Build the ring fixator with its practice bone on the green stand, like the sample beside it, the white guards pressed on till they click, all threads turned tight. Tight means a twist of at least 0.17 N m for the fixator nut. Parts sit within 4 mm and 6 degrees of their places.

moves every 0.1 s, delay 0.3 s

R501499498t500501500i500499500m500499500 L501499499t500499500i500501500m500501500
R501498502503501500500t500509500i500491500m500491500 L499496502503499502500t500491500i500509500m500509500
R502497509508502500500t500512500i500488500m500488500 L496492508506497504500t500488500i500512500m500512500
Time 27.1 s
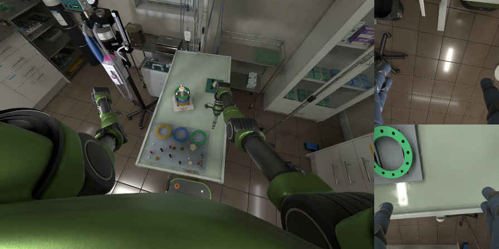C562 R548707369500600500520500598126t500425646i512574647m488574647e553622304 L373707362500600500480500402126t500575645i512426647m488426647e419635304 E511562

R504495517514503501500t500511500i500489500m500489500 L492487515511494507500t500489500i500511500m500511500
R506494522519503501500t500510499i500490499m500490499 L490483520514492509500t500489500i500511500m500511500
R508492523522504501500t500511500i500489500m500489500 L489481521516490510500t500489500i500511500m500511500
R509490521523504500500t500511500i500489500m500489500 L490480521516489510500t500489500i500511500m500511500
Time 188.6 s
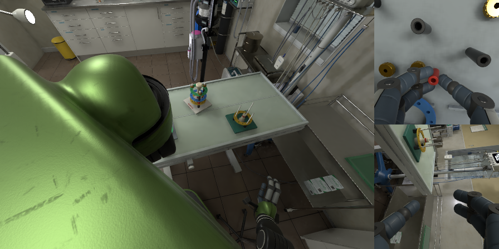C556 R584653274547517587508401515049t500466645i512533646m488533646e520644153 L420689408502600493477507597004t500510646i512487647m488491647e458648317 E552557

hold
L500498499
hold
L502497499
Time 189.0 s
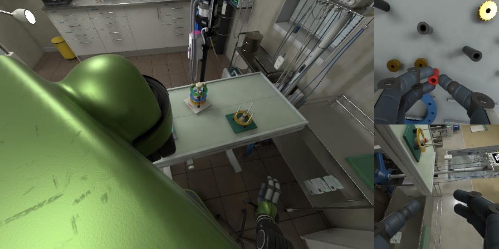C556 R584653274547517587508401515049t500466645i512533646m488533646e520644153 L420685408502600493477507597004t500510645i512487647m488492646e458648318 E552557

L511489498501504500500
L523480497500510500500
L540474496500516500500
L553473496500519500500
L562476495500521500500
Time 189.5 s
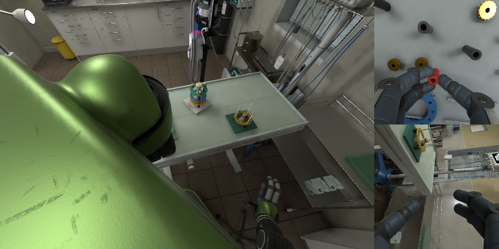C556 R584653274547517587508401515049t500466645i512533646m488533646e520644153 L421684408502600493478507597004t500510645i512487647m488492646e458648318 E552557

L565478495500522500500
L566480495499522500500t500495498m500503499
L566481495499522500500t500494498i500506499m500504499
L566482495499521500500
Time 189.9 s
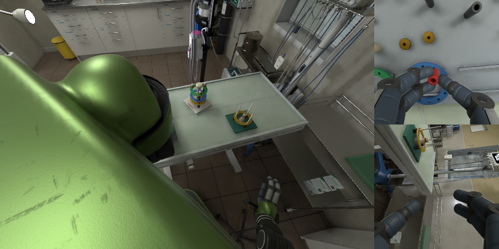C556 R584653274547517587508401515049t500466645i512533646m488533646e520644153 L440674406499600493502507600004t500510645i512487647m488492646e465650316 E552557

L566483495500522500500i500506498
L567484495500522499500
L567485495500522499500t500495498i500505498m500503498
L566485495499521499500i500505498
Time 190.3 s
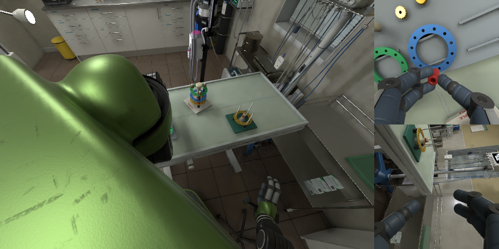C556 R584653274547517587508401515049t500466645i512533646m488533646e520644153 L463668405496600493528508596003t500509645i512487647m488492647e471650316 E552557

L566485495499521500500
L566486495500522500500
L567487495500522500500
L567487495500522499500
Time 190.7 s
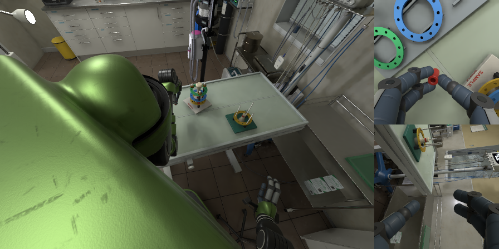C556 R584653274547517587508401515049t500466645i512533646m488533646e520644153 L484663403495600494550508586003t500509645i512487647m488492646e475650317 E552557

L567487495499521499500
L567488495500521499500
L567488494500522500500
L566489494500522500500
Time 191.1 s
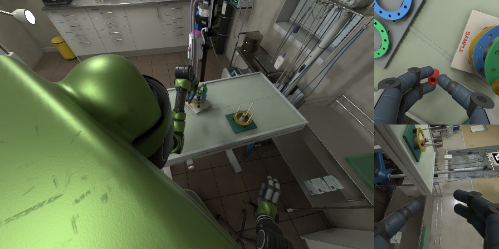C556 R584653274547517587508401515049t500466645i512533646m488533646e520644153 L510658402493600495573509568003t500509645i512487647m488492646e485647322 E552557

L567489494500522500500
L567489495500522499500
L567490495500522499500
L567490495500522499500
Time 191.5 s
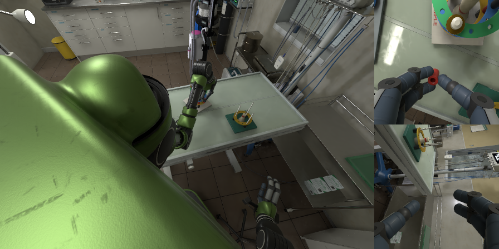C556 R584653274547517587508401515049t500466645i512533646m488533646e520644153 L534655400491600497588509546003t500509645i512487647m488492646e495642327 E552557

L567491495500521500500
L567491494500521500500
L567492494500521500500
L567493495500522499500
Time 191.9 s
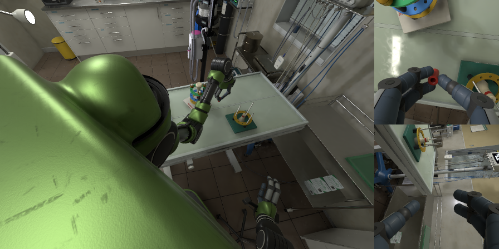C556 R584653274547517587508401515049t500466645i512533646m488533646e519644153 L558652398491600499597509520003t500509645i512487647m488492646e507635332 E552557

L567493495500522499500
L565494495500521499500
L561495495501520499500
L550497495501516499500
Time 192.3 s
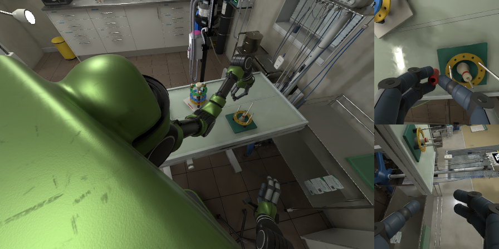C556 R583653273547517587508401515049t500466645i512533646m488533646e519644153 L582649397490600501599510494003t500509645i512487647m488492646e520623336 E552557

L538497496501513499500
L521498498
L509498499
hold
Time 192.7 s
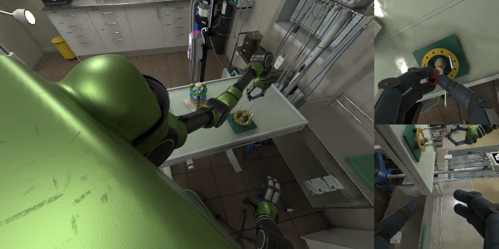C556 R583653273547517587509401515049t500466645i512533646m488533646e519644153 L602648395491599504595510472003t500509645i512487647m488492646e532609339 E552557

L499499499500500500500
hold
hold
L499504499502501499500t500494497m500502500
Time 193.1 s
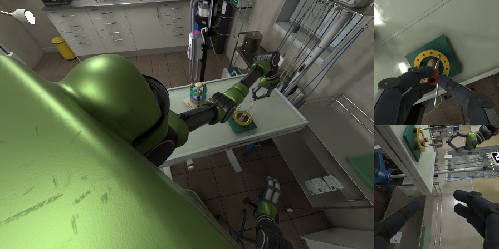C556 R583653273547517587508401515049t500466645i512533646m488533646e519644153 L606648395491600504594510468003t500509645i512487647m488492646e533607339 E552557

L498509499503501498500
L498512498503501498500t500495498m500504499
L498512499
L499516499
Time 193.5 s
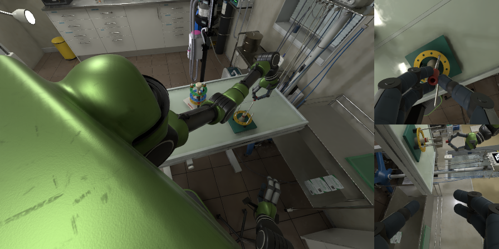C556 R583653273547517587509401515049t500466645i512533646m488533646e519644153 L606649395492600506594510467003t500509645i512487647m488491647e533609339 E552557

L499522500
L499533499i500505498m500503498
L499543499t500496499m500502499
L499551499
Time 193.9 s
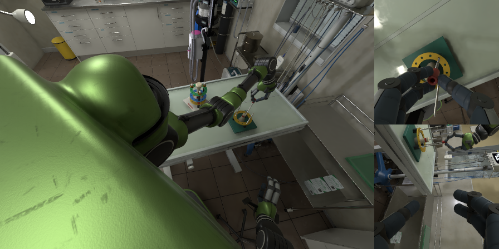C556 R583653273547517587508401515049t500466645i512533646m488533646e519644153 L606655395493599507594509467003t500509645i512487647m488492647e532611338 E552557

L499551499i500504499
L499543499t500495498
L499532499
L499518499t500494497i500505498m500503499
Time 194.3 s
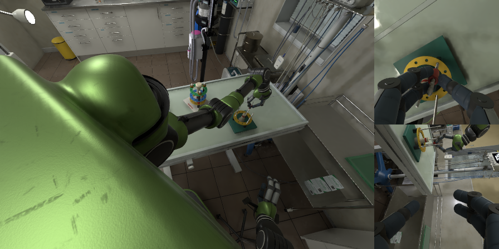C556 R583653273547517587508401515049t500466645i512533646m488533646e519644153 L606672395493599507594509467003t500509646i512487647m488492646e531613337 E552557

Lt500496498m500502499
hold
hold
Li500504499
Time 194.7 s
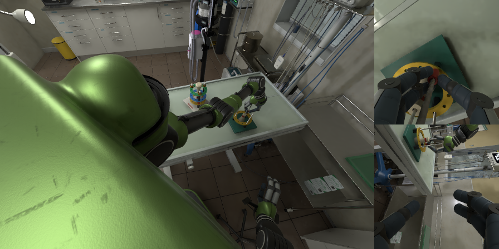C556 R583653273547517587509401515049t500466645i512533646m488533646e519644153 L606680395493599507594509467003t500509645i512487647m488492646e531612337 E552557

hold
L498499499
hold
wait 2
Lt500498499i500502499m500501500
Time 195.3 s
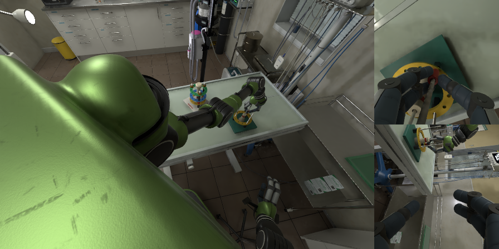C556 R583653273547517587509401515049t500466645i512533646m488533646e519644153 L606680395493599507594509467003t500509645i512487647m488492646e531612337 E552557

Lt500499500i500499500m500500501
Lt500501500i500498500m500498500
Lt500503500i500497500m500497500
Lt500504500i500496500m500495500
Lt500507500i500494500m500492500
Li500497500m500493500
Li500500499m500496500
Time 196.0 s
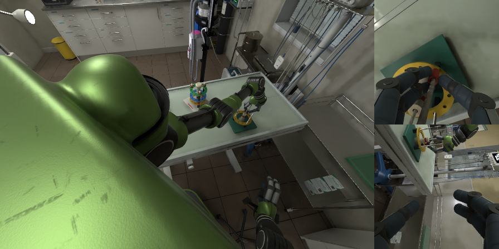C556 R583653273547517587509401515049t500466645i512533646m488533646e519644153 L606680395493599507594509467009t500512646i512484647m488489646e531612337 E552557

hold
hold
Li500501500
hold
hold
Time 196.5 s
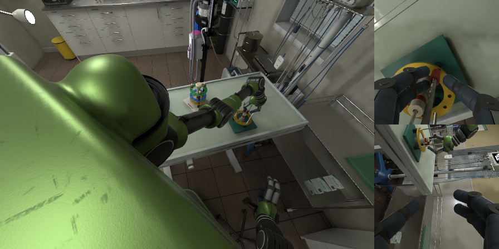C556 R583653273547517587508401515049t500466645i512533646m488533646e519644153 L606680395493599507594509467018t500518646i512482647m488483647e531612337 E552557

hold
L499491499
L499477499
L499460499
L499445499
L499436499
L499432499
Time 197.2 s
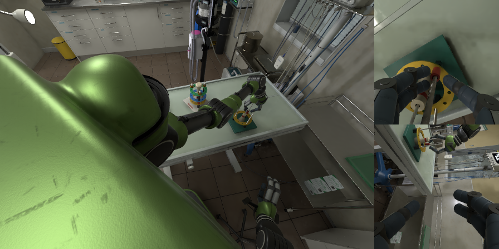C556 R583653273547517587509401515049t500466645i512533646m488533646e519644153 L606674395493599507594509467018t500518646i512483647m488483647e531613336 E552557

L493434500500498500500
L483439502500495500500
L467452505499491500500
L451467508499488500500
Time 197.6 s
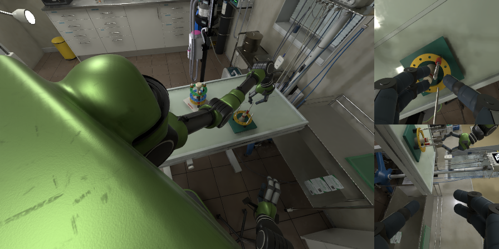C556 R583653273547517587508401515049t500466645i512533646m488533646e519644153 L606651395494599508594509467018t500518646i512483647m488483647e531612337 E552557

L440482509499487501500
L434490511499486501500
L433496511499486501500
L433499511499486500500
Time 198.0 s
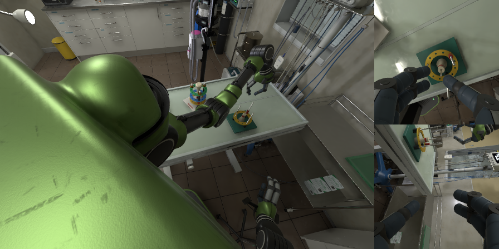C556 R583653273547517587508401515049t500466645i512533646m488533646e519644153 L591638398493600506597508479018t500518646i512483647m488483647e525617339 E552557

L433502510499486500500
L433503510500486500500
L433505510500486501500
L433505511500486501500
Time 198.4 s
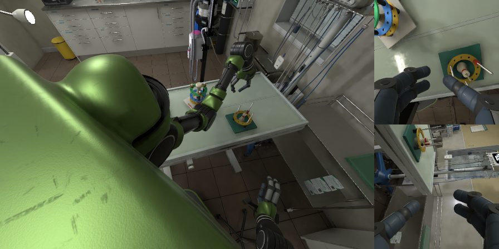C556 R583653273547517587508401515049t500466645i512533646m488533646e519644153 L568637402492600504600508496018t500518646i512483647m488483647e513626339 E552557

L433506511499486501500
L434507510499486500500
L434508510499487500500
L434509510500487500500
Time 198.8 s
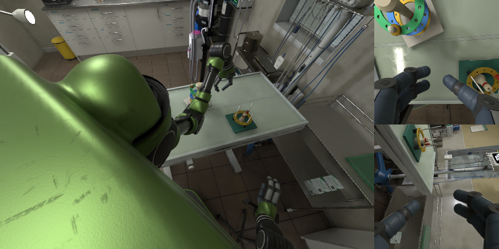C556 R584653273547517587508401515049t500466645i512533646m488533646e519644153 L544639406492600502599508513018t500518646i512483647m488483647e501632339 E552557

L434510510500486500500
L434510510500486500500
L434511510499486501500
L434511510500486501500
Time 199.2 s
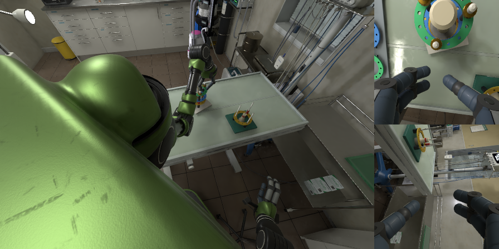C556 R584653273547517587508401515049t500466645i512533646m488533646e519644153 L524642410492600500596508527018t500518646i512483647m488483647e493635338 E552557

L435512510500486500500
L435512510500486500500
L435512510500486500500
L435513510500487500500
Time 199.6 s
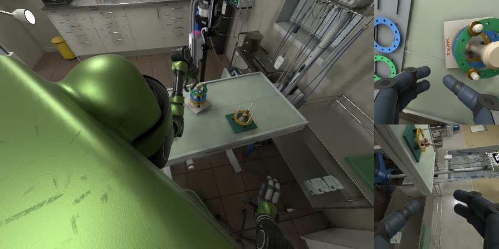C556 R584653274547517587508401515049t500466645i512533646m488533646e520644153 L498647414492600498589508545018t500518646i512483647m488483647e480639336 E552557

L435514509500487500500
L435514510500486500500
L435515509500486501500
L435516510500486501500
